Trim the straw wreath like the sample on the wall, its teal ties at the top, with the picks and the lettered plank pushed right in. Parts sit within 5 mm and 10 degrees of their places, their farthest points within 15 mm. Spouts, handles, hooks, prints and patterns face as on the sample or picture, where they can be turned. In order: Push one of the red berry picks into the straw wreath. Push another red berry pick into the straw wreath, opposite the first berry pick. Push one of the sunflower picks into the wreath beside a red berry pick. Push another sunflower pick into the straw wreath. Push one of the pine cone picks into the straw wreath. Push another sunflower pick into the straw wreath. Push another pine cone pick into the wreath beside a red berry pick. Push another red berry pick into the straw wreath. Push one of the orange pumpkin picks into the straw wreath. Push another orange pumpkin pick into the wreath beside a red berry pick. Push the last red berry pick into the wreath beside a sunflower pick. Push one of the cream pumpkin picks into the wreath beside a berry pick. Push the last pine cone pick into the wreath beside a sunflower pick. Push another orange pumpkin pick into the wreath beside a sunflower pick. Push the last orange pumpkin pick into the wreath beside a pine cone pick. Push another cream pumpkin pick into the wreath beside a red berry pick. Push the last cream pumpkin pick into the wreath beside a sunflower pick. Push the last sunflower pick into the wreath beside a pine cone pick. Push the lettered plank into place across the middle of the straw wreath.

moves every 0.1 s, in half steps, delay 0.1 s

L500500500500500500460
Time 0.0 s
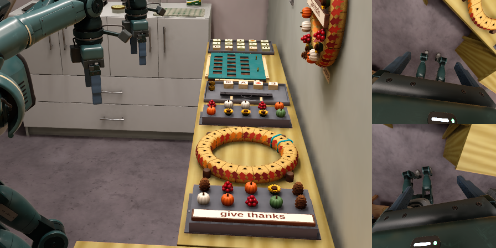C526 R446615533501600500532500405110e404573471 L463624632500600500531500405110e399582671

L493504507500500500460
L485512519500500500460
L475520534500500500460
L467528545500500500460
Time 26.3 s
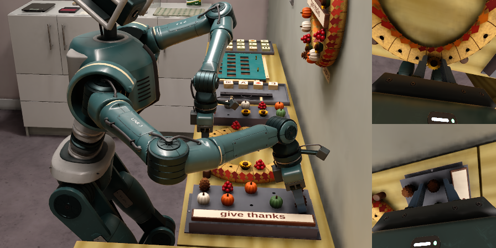C526 R575684514531595497492500400046e493632480 L516682588501600500492500400033e530598656

R501502499500500500460
R500500500500500500467
L500498500
R500496500 L500496500
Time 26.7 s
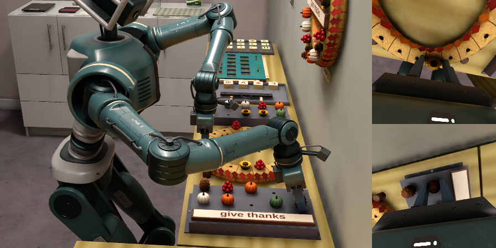C526 R576684514531595498491501400028e493632480 L516683588501600500492500400046e530598656

R500486500 L501482501
R500472500 L501464501
R500454500 L500442500
R500440500 L502432504
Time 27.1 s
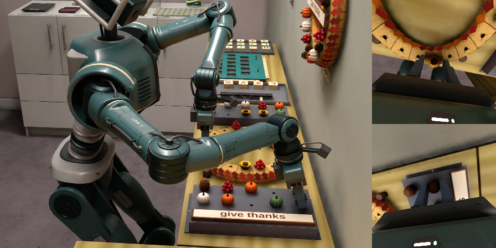C526 R576680514531595498491501400028e493630480 L516677588501600500493500400046e529594658

R499436513 L515438528500500497500
R501436531 L531454555501500496500e483474566
R505446556 L543470577500500494500e478482586
R505460575e538476529 L549482591501500493500
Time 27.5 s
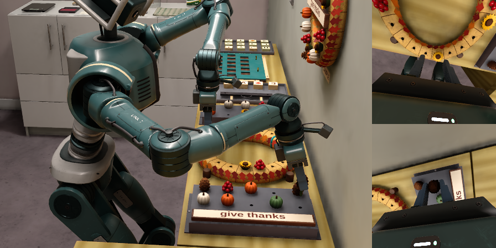C526 R576666519531595498491501400028e497625483 L521665596503600500492500400046e525589671

R504476585 L551490595500500492500
R504484590 L553494597500500492500
R504492590 L553498597501500493500
R505496589 L551498595501500493500
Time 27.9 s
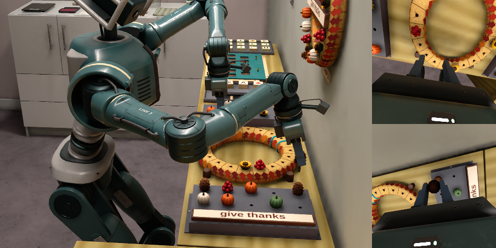C526 R577662535531595498491501400028e504623489 L531663614509600499492500400046e521591687

R504500590 L550500597500500492500e453520581
R504502590 L551502598500500492500e450522576
R504502590 L553506597501500493500e452526567
R504504590 L551510595501500493500
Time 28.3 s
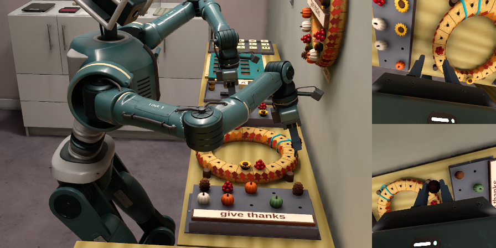C526 R579661556531595498491501400028e515622504 L544663637515599498492500400046e509597709

R504508585 L548516590500500492500
R504512579 L545524581501500493500
R503520562 L532530559501500493500
R503524541 L520534537
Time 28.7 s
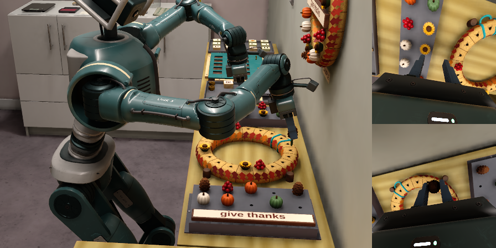C526 R580663574531595498492501400028e521622516 L554667655520598498492500400046e501605719

R502514518501498499500 L509522517
R499504504
hold
R500500500
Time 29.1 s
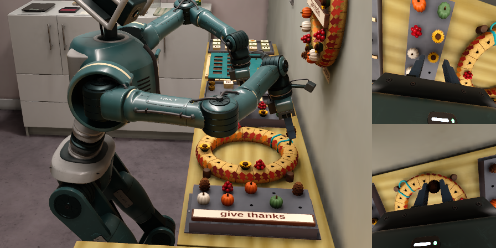C526 R580666578531595499492501400028e522623518 L556671659521598498492500400046e500606720

L500500500
hold
R501514499 L500512500
R501542499 L500534500
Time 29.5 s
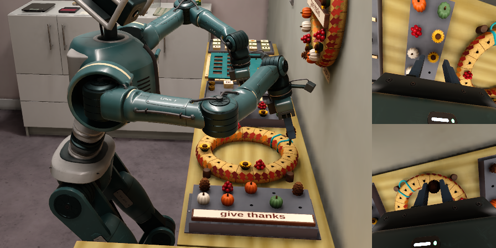C526 R580666578531595499492501400028e522623518 L556671659521598499492500400046e500606720

R501556499 L500546500e507510498
R500550500 L500542500e508504494
R500538500 L500532500e507504495
R500536500 L500524500e506506497
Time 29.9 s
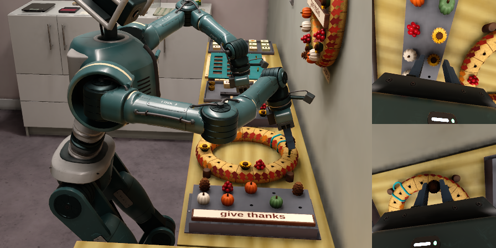C526 R581676578531595499492501400028e521629517 L556680659521598499492500400046e502608719

R500534500 L500518500e504506498
R501540499 L501512499
R501534499499500501500 L503506500
hold
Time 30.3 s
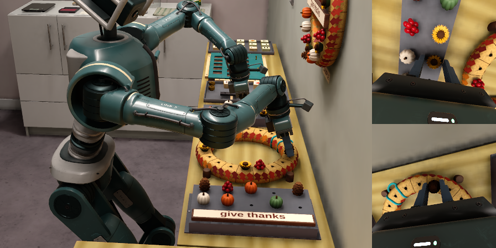C526 R580682578531595499492501400028e521631518 L556683659521598499492500400046e502609719

hold
hold
R501506499 L501502499500498500473
R501502499499500501518 L501502499500498500460
R501500499 L500502500500500500460
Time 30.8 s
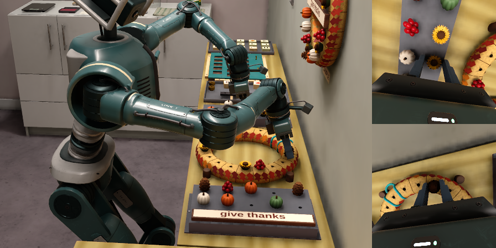C526 R580682578531595498492501400029e521631518 L556683659521598499493500400036e503609719

L500500500500500500464
R499498501
R499496501 L500498500
R500482500 L500488500
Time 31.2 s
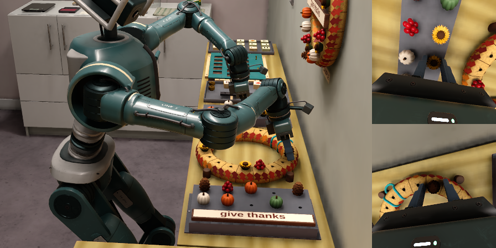C526 R580682578531595498492500400046e521631518 L556683659521598499493500400033e503609719

R500464500 L500472500
R500444500 L500454500
R500432494500502500500 L501442499
R499436475500506506500 L505432488
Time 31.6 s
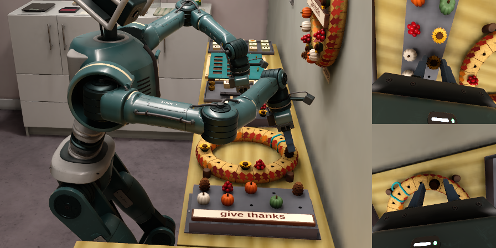C526 R581673578531595498492501400046e522627518 L556676659522598499493500400033e501608719

R498450449501510511500 L512432475
R497468424501512514500 L522444452
R496482410502512515500 L531458431e549462447
R496494404504514517500 L536476419e557464435
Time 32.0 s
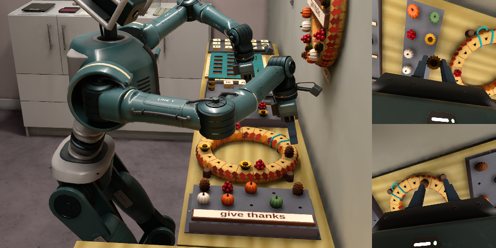C526 R579663563522598497484501401046e519622510 L560662649521598499493500400033e507600712

R496500404502514515500 L536488416
R496506404502514515500 L537498415
R494510405504512517500 L537502415
R495518411505512515500 L536508419
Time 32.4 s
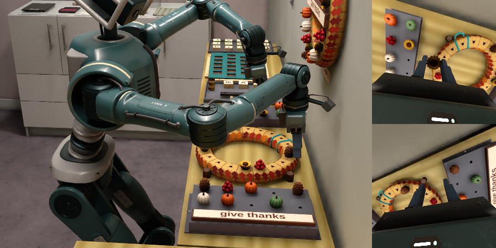C526 R578664545511599498475501403046e515622503 L566660633521598499493500400033e516597700

R495528422503512514500 L532512426
R495536446502510510500 L524520444
R497536470500508508500 L517524464
R498524487 L509516484e508500480
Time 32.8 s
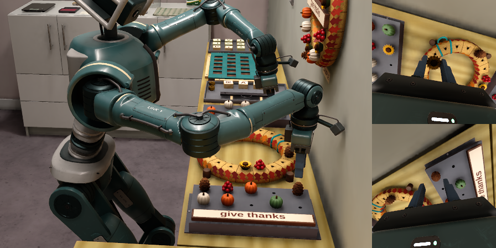C526 R577671530501600500467501406046e510625496 L573664618521598499493500400033e526598684

Le500496494
hold
hold
hold
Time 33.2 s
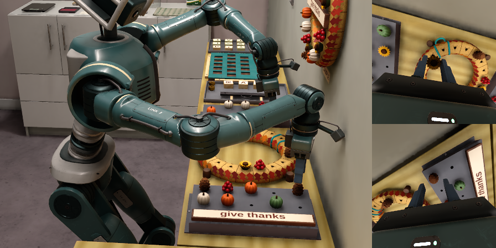C526 R576672530501600500466500406046e510626496 L573665618521598498493500400033e526598683

hold
R500522500 L500528500
R501542501 L500554500
R501548501 L500558500
R500538500 L500544500
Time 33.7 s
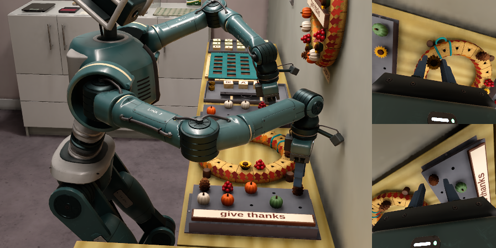C526 R577678530501600500466500406046e510629496 L573672618521598499493500400033e527602683

R499530499 L497536500
R500522500 L497536500
R501514501 L499540501
R501510501 L500538500
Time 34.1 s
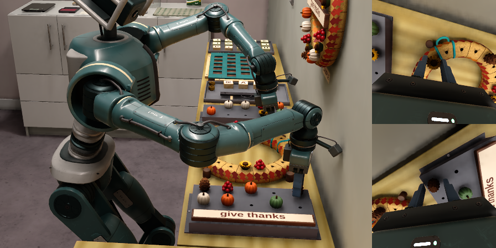C526 R576684530501600500466500406046e510631496 L573679618522598499493500400033e528605683

L499526501
hold
hold
R501502499501500501472 L499508501
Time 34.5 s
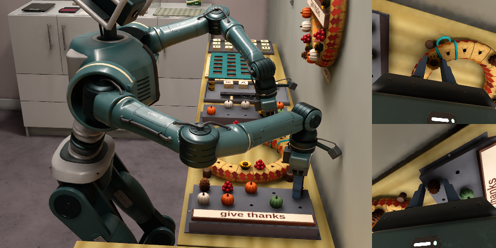C526 R576684530501600500466500406046e510631496 L573681617522598498493500400033e528606682

R501502499501500501460 L499504501500502500513
R500502500500500500460 L499502501
hold
hold
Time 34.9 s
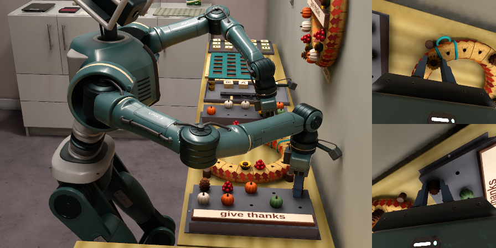C526 R576685530501600500466501406028e510631496 L573681618522597498492500400033e528606683

hold
L500500500
R501498499 L501496499
R501486499 L501482499
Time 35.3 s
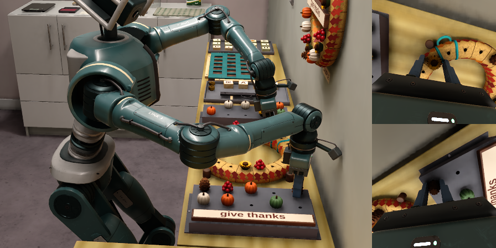C526 R576685530501600500466501406028e510631496 L573682618522598498492500400046e528606683

R501472501 L500464500
R500454500 L500442500e490468502
R499442504 L500432503
R494434522500502500500 L501440514
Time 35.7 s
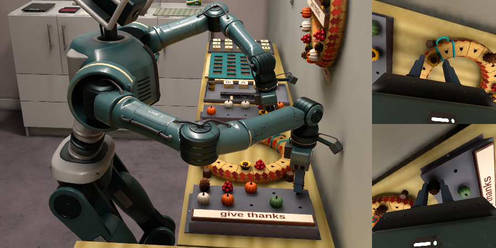C526 R577677530501600500466501406028e510627496 L573672618522598498492500400046e526600684

R489438544500506500500 L498458528500502500500
R485450570500508500500 L501474544500504497500
R479464589500508500500 L500482554500506497500
R475476599499506501500 L499488561500506497500
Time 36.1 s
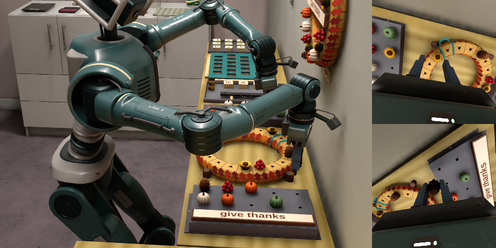C526 R575666538501600501463501407028e512624499 L573664623523597498491500400046e523598689

R475484602500506500500 L499492561500506497500
R475490602500508500500 L499496561500504497500
R476494600500508500500 L499498561500504497500
R475496602501508501500 L499498561500504497500e467506545
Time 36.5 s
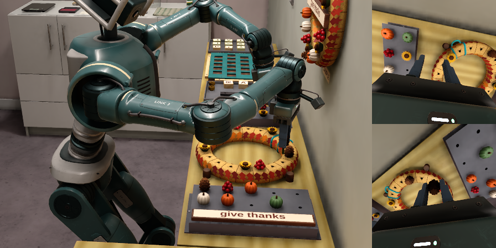C526 R570662560501600500458500409028e518622509 L573662636525597496486500401046e517599700

R475498602501508501500 L499500561500506497500e465502541
R475500602501508499500 L499500561500506497500e465508541
R475502602501508499500 L499502561500504497500
R475502602500506500500 L499504561500504497500
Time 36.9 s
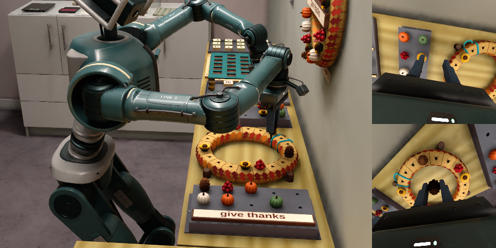C526 R564662585501600500452501412028e524621526 L573662651527596495482500402046e508602712

R475502602500506500500 L497506560500506497500
R476504600500508500500 L498510558
R476506600500508500500 L498514558500504497500
R476508597501506499500 L498520555500504497500
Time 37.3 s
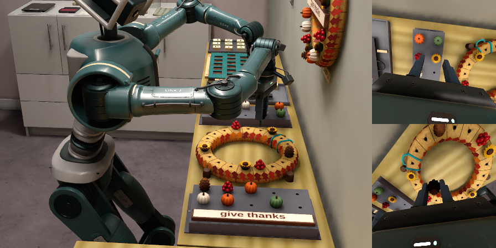C526 R560662607500600500447500415028e526620544 L572664664529595494479500402046e501606719

R477512590501506499500 L498524547500504497500
R482518570503506500500 L500526530500504497500
R488520549501504501500 L501526517
R495514523 L500518506500502500500
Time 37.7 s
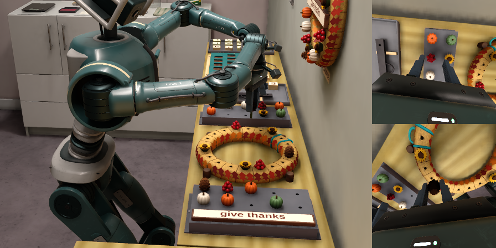C526 R556666624500600501443501418028e525621558 L572669672531595492476500403046e496610723

R499504507
R500500500 L500500500
hold
R500504500 L500504500
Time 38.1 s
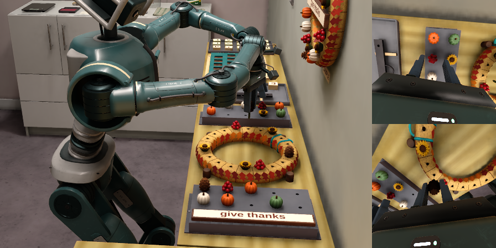C526 R555667626500600501443501418028e525621559 L572670673531595492475500403046e496610723

R500528500 L500522500
R499552499 L500542500e506504497
R499554499 L500546500
R500542500 L500536500
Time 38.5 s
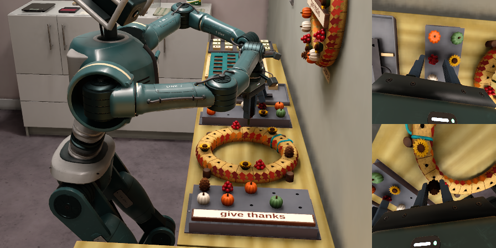C526 R555674626500600501443501418028e525624558 L572676673531595492475500403046e497611723

R500536500 L500528500
R500536500 L500520500
R500538500 L500514500
R499536501 L500510500
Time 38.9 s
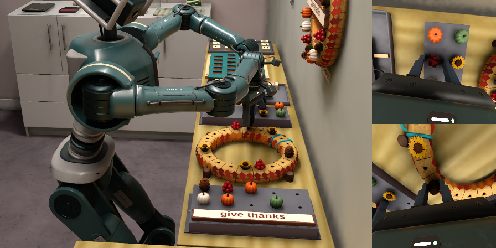C526 R555681626500600501443501418028e524629558 L572682673531595492475500403046e498613722

R499526501
hold
hold
R500508500 L501502501500500500472
R500502500500500500518 L501502501500500500460
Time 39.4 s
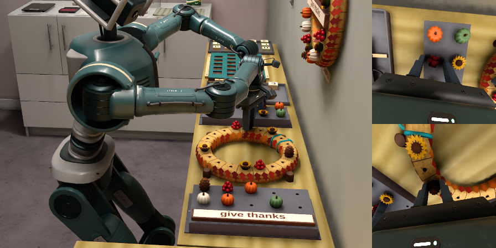C526 R555683626500600501443501418028e524630558 L572682673531595492475500403046e498613723

R500500500 L501502501500500500460
L500500500500500500466
L500500500
R500496500 L500498500
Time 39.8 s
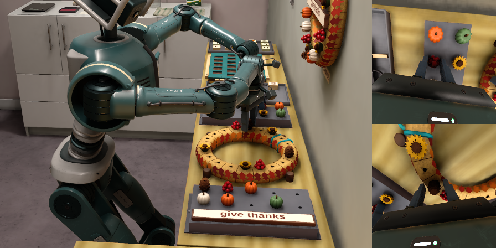C526 R555683626501600501443501418046e524630558 L572683673531595492475500403030e498613723

R500482500 L500488500
R500464500 L500472500
R500444500 L501454499
R500432494 L501440496
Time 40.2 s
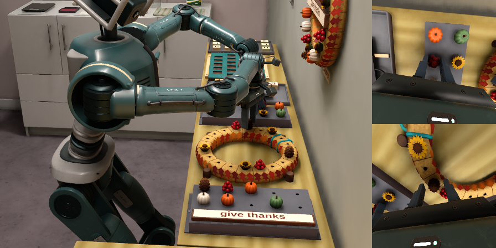C526 R555678626501600501443501418046e525626558 L572679673531595492475500403030e497612723

R497440468 L504434484
R494454435 L506438467500502500500
R493472407e509500408 L509450443e531466472
R492482393 L512462424501502501500
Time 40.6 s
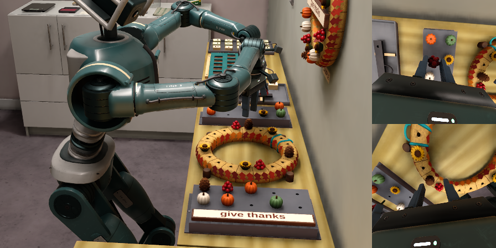C526 R554666617501600501443501418046e526622545 L573666668531595492474500403030e500607720

R492492390 L513474414500504500500
R492494390 L513484412
R491498391 L513492412500502500500
R491500389e471486398 L514494410500502500500e550478440
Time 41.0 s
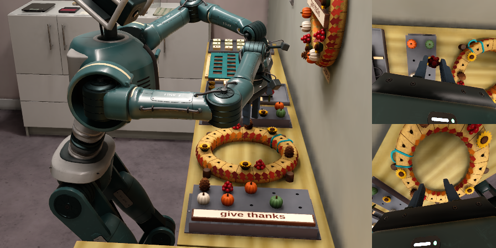C526 R552664593501600501443501418046e523623523 L576660650530595492473500404030e511601709

R492500387e464482400 L514498410500504500500e547480437
R492500390e457492404 L514498410e544486434
R491502391 L513502412499504499500e542494433
R492504390 L513502412e538494432
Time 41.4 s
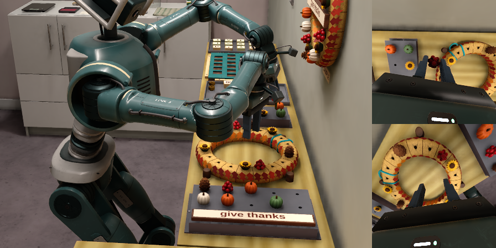C526 R549664570501600501443501418046e514621502 L578660630530595491471501404030e520598695

R491506391 L514502410
R491512391 L514506410500502500500
R492518396 L513510414500504500500
R494522405 L512512422
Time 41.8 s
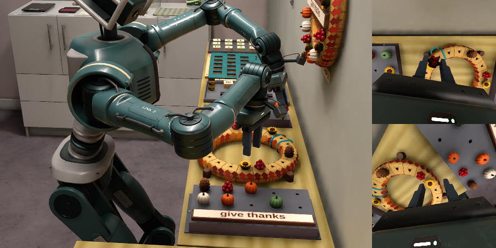C526 R547665549501600501443501418046e504623489 L581661613530595491469500405030e526598683

R494528429 L509516440499502499500
R495532455 L505520459
R498522482 L503514481500502500500
R500508494 L501506493
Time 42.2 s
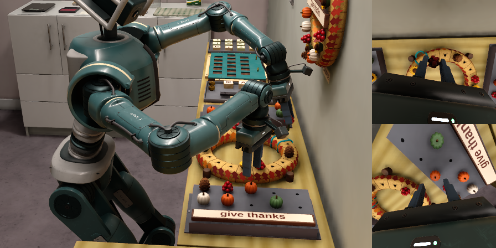C526 R546672533501600501443501418046e493626480 L582665599530595490467500406030e530601670

hold
hold
R500522500 L500528503
R501544501 L500554503
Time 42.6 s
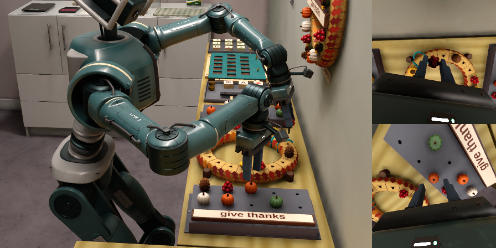C526 R546672532501600501443501418046e493626480 L582665599530595490467500406030e530601670

R501548501 L501556501
R500538500 L501540499
R499528499 L500536500e504510493
R500522500 L499536501
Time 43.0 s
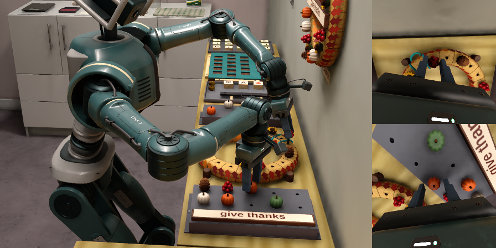C526 R546682532500600501443501418046e493629480 L583676599530595490467500406030e532606669

R501514501 L500538500
R501510501 L500540500
L499526501
R500502500 L499516501
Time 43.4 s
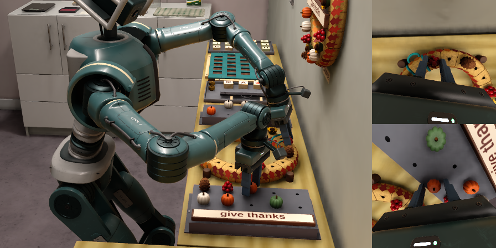C526 R545684533501600501443501418046e493631480 L583681599530595490467500406030e532608669

hold
hold
R501502499500500500472 L500508500
R501502499500500500460 L500504500501500501516
R501502501500500500460 L500502500
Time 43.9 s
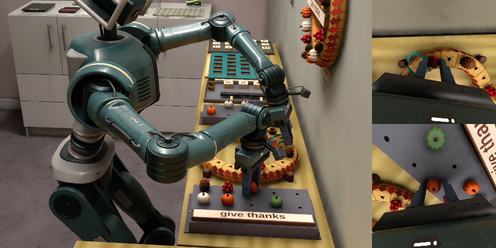C526 R545685532501600501443501418033e493631480 L583681599530595490467500406032e532608669

R501500501500500500467
hold
R500498500 L500496500
R500486500 L500482500
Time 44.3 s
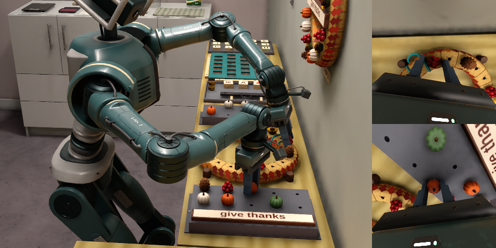C526 R546685533501600501443501418030e493631480 L583681599530595490467501406046e532608668

R500472500 L501462501
R499454499 L501442501
R499442501 L500432503500498500500
R495434520 L501440523499492499500
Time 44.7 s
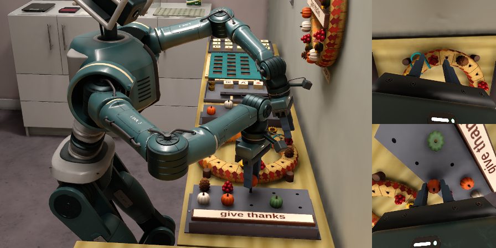C526 R545676533501600501443501418030e493628480 L583670599530595490467500405046e531603670

R489436542e526470519 L502456548498484496500
R483448569e540474531 L505470569497480494500
R478462586e547482540 L505480580500478494500
R476476597e553486551 L505490586500478494500
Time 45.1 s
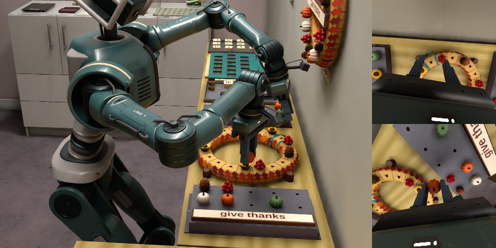C526 R542664546501600501443501418030e501623486 L584663613535594493480500402046e527598680

R476484600 L505494589500478494500
R473492600 L505498589500476494500
R473494600500500500500 L505496586500476494500e471496552
R473498600 L504498588500478494500e470496551
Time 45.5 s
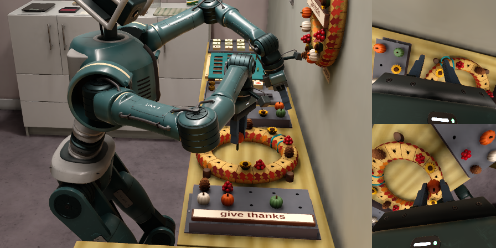C526 R537662568500600500443501418030e512620499 L585662631540592499497500400046e521597693

R475500602 L505500589500478494500e468500550
R475502602 L505504589501478493500e470504545
R475502599 L505504586501478493500
R475504599 L505506586503476494500
